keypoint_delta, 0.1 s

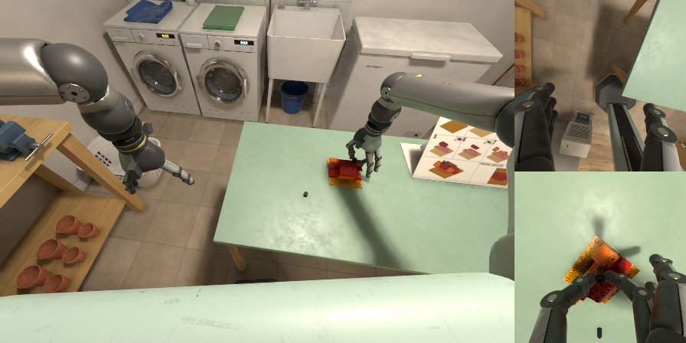R 387 635 489, 1 100 -2, 59 -2 -81, 10, tips 0 -15 144, 23 78 145, 0 12 146, -23 77 145. L -258 470 284, 0 100 0, 100 0 4, 126, tips 0 76 145, 23 -74 147, 0 -74 147, -23 -74 147. Base. Camera 1529, 0 83 56, 100 0 0

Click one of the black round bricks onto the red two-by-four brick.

R500500500498500504503500497t500499500i500500500m500501500r500500500 L500500500501500501501500501 B500500500
